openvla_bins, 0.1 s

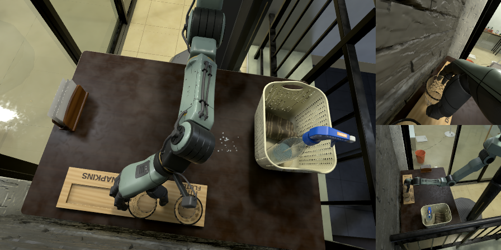R -120 208 555, -4 68 73, -100 2 -7, 81, tips 20 6 148, 28 106 150, 5 106 150, -16 107 145. Base. Camera 1401, 6 -36 -93

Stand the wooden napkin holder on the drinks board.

127 120 121 128 128 128 177 128 128 128 128 128 128 129 127 128 128 127 128 128 128 128
